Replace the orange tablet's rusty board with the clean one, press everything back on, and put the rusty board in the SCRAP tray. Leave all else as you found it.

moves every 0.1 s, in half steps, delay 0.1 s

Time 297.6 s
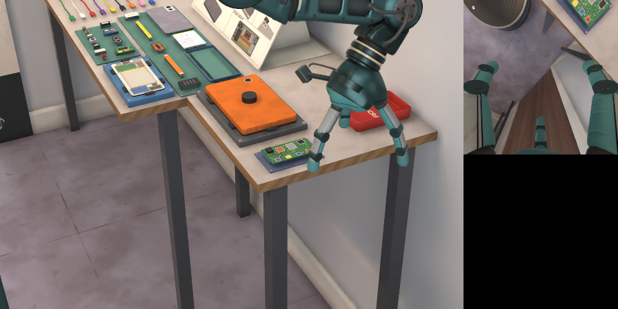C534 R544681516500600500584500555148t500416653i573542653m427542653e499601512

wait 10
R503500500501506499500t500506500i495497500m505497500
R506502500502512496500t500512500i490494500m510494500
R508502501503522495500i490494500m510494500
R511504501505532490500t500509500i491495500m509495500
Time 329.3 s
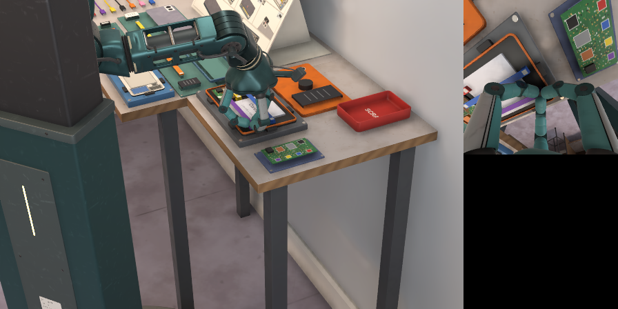C534 R503705573500600500440500420006t500488636i509505635m489506637e428644546

R498498500m509494493
R500498500m509494493
R500498500
R500496500
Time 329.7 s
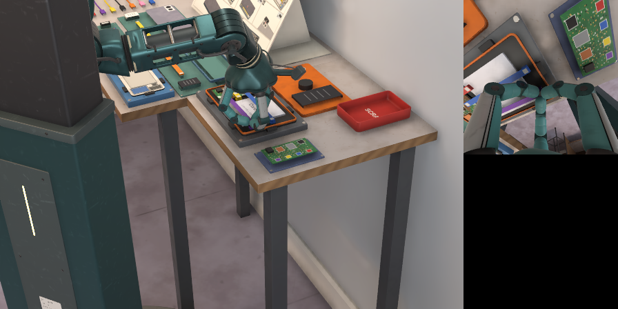C534 R503704573500600500440500420006t500488636i509505635m489506637e428644546

R500496500
R500496500
R500494500
R500494500
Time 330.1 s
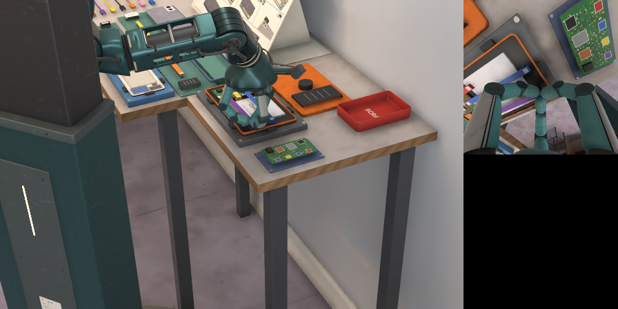C534 R503703573500600500440500420006t500488636i509505635m489506637e428644546

hold
hold
R500498500
R500492500
R500484500i494496495m508494493
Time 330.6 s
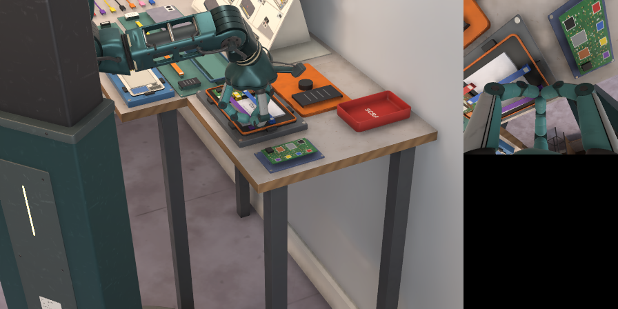C534 R503703573500600500440500420006t500488636i509505635m489506637e428644546

R500476500t500506496m508494494
R500470502m508494494
R503472504i494496496m507494494
R510476508m507494494
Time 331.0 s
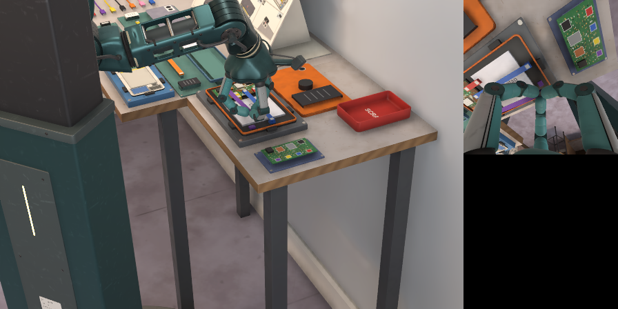C534 R503698573500600500440500420006t500488636i509505635m489506637e428644546

R526480519i495497496m507494494
R541482533m507494494
R558490548m507494494
R572496559m507494494
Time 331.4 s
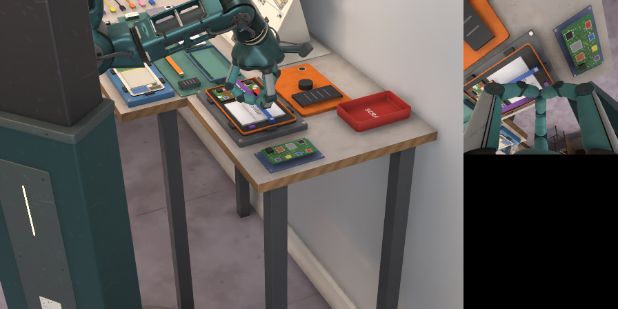C534 R508693577500600500440500420006t500488636i509505635m489506637e434645547

R580500564m507494494
R580500566m507494494
R580498566m507494494
R580498564m507494494
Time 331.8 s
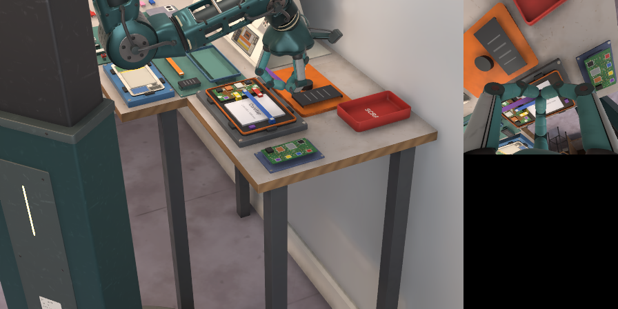C534 R524693590499600499440499420006t500488636i509505635m489506637e453644553

R574500559m507494494
R565506555m507494494
R551516543m507494494
R539528531m507494494
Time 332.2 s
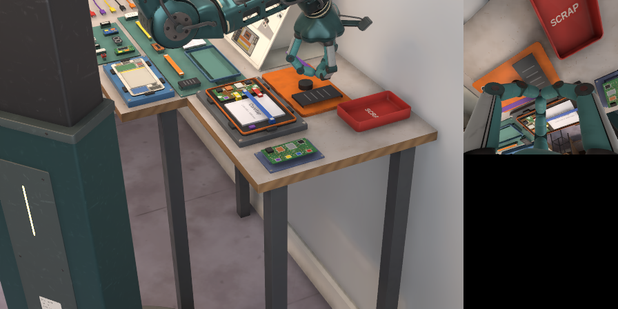C534 R540694603499600499440499420006t500488636i509505635m489506637e469639562

R524542520m507494494
R514548511m507494494
R505540505m507494494
R502528502m507494494
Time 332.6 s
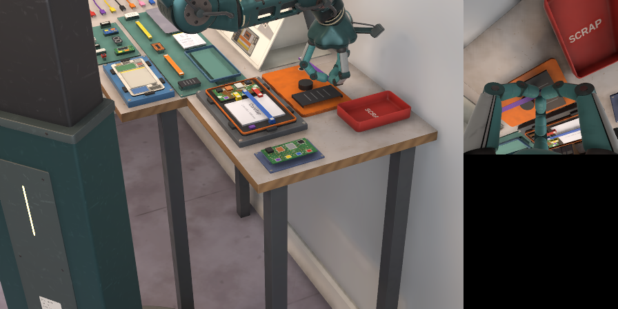C534 R546702608499600500440499420006t500488636i509505635m489506637e477635566

R500520500m507494494
R500516500m507494494
R500510500m507494494
Rm507494494
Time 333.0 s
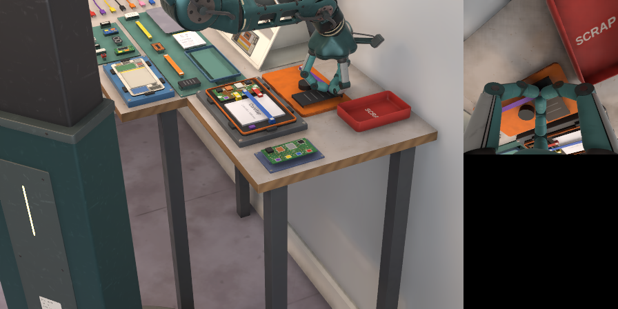C534 R546707608500600500440500420006t500488636i509505635m489506637e478634566

Rm507494494
Rm507494494
Rt500505497i496497497m505495496
Rt500502499i498499499m502498499
Rt500499500i501500500m499500500
Ri501501500m499501500
Rt500498500i502501500m498501500
Rt500497500i503502500m497502500
Rt500494500i505503500m495503500
Rt500494500i505503501
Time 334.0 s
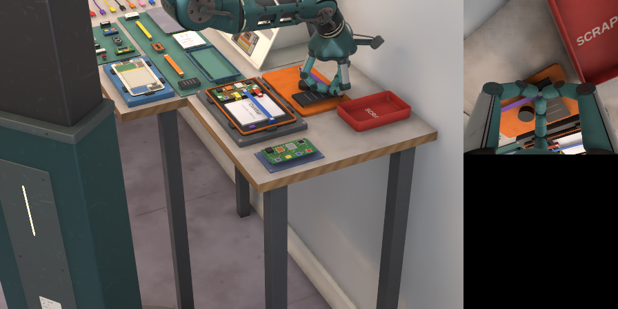C534 R546707608500600500440500420010t500486636i510506635m488507637e478634566

Rt500497500i504503501
hold
R500498500
R500490500
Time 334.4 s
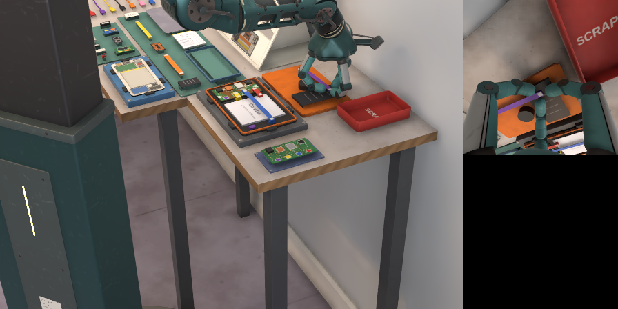C534 R546707608500600500440500420020t500481636i515509636m484509636e478634566

R498482498
R488472490
R475466476
R451474455
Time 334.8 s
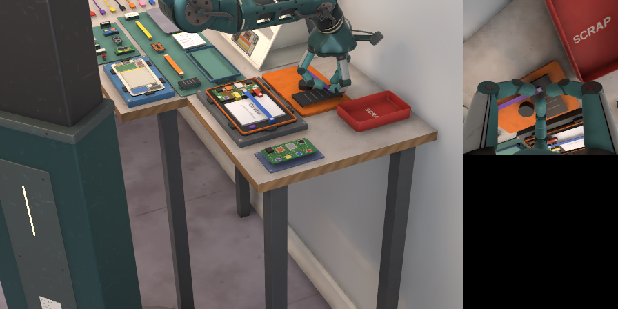C534 R545704608500600500440500420021t500481636i516509636m484509637e476635565

R430486434
R418496422
R416500422
R416504422
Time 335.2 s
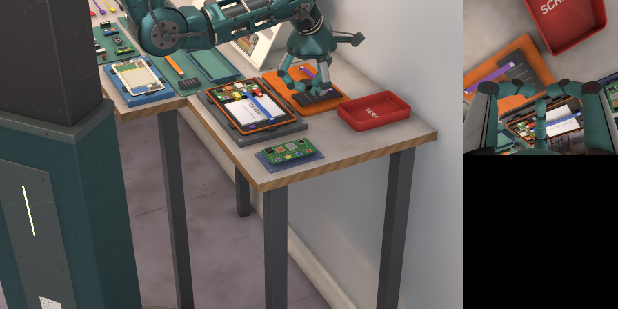C534 R532700595500600500440500420021t500481636i516509636m484510637e460642556

R421506426
R438516441
R458526461
R480528481
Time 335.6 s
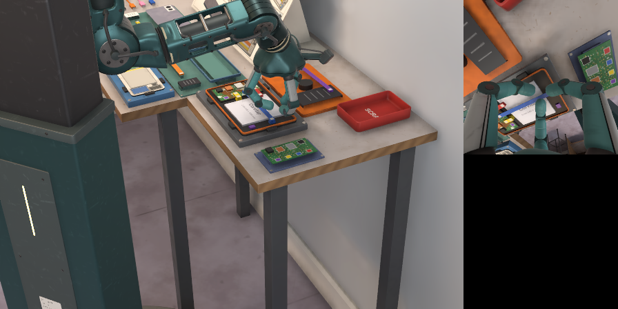C534 R516701580500600500440500420021t500481636i516509636m484510637e442645549

R495524493
hold
R500504500
hold
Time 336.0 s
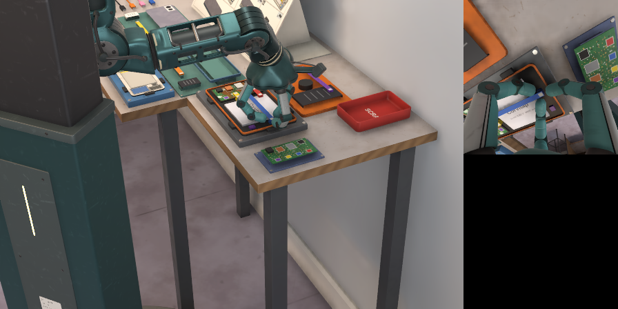C534 R513706578500600500440500420020t500481636i516509636m484509636e439645548

Ri501501501
Rt500502501i499499501m502499501
Rt500505500i496498500m504498500
hold
Rt500505500i496498500m504497500
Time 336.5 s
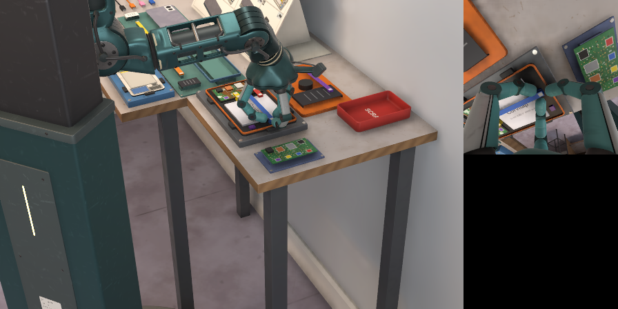C534 R513706578500600500440500420015t500484636i514508636m486508636e439645548

Rt500504500i496498501m504498500
Rt500499500m504498500
Ri497498501m499500500
Rt500501499i501500500m501499499
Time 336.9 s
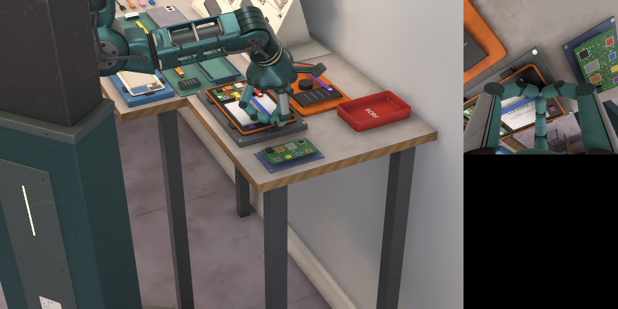C534 R513706578500600500440500420009t500486637i509505636m489507637e439645548

Rt500505498i498499498m504497497
Rt500507496i495497495m508495494
Rt500506497i495497496m507496495
R500498500i494496496m508495494
R500496500t500507496m509494493
R500494500i493496495m510494493
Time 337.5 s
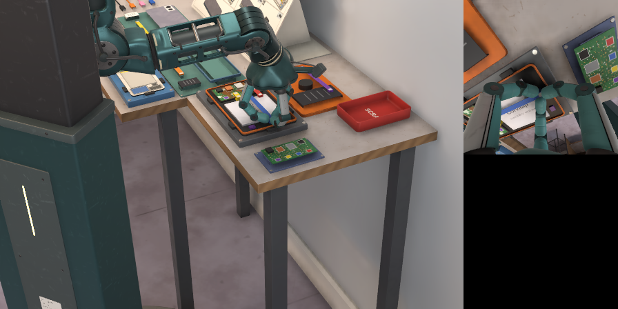C534 R513706578500600500440500420008t500487637i509505635m489507637e439645548

hold
Rt500507495
R500496502i493495494m509494493
R500494502
hold
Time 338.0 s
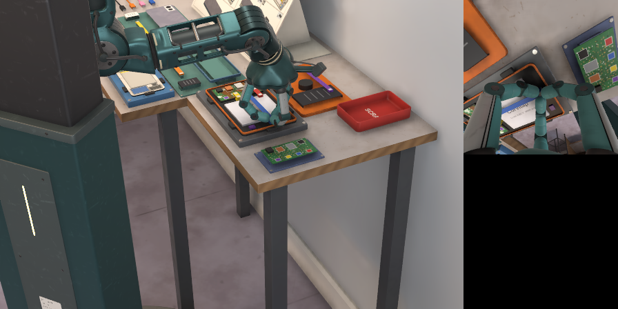C534 R513705578500600500440500420006t500488636i509505636m489506637e439645548

R500496500
R500498500
R500496500
hold
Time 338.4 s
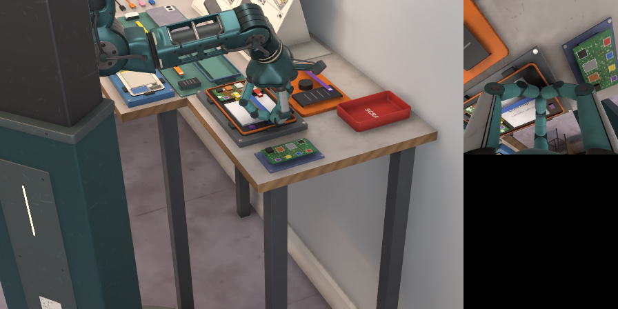C534 R513704578500600500440500420006t500488636i509505635m489506637e439645548

R500496500
R500496500
R500494500
hold
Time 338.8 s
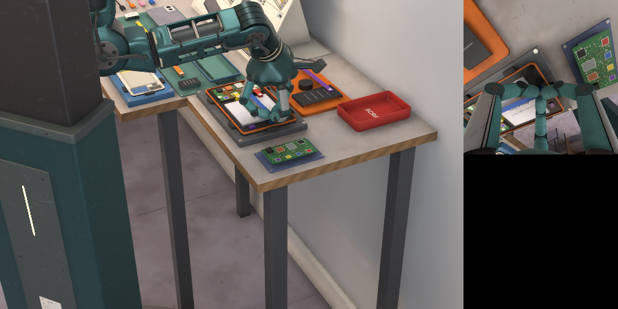C534 R513703578500600500440500420006t500488636i509505635m489506637e439645548

R500498500
hold
R500498500
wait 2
R500494500
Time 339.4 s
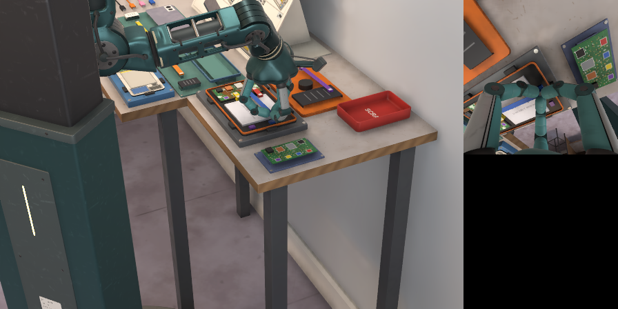C534 R513703578500600500440500420006t500488636i509505635m489506637e439645548

R500486500t500506496i493496495m508494494
R500476500
R500470500
R502470502t500505496i494496495m508495494
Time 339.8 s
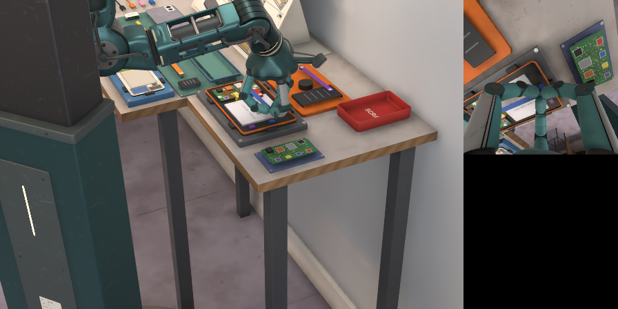C534 R513700578500600500440500420006t500488636i509505635m489506637e439645548

R505476507i494496495m507495494
R517480523i494496495m507495494
R530482539i494496495m507495494
R541490555
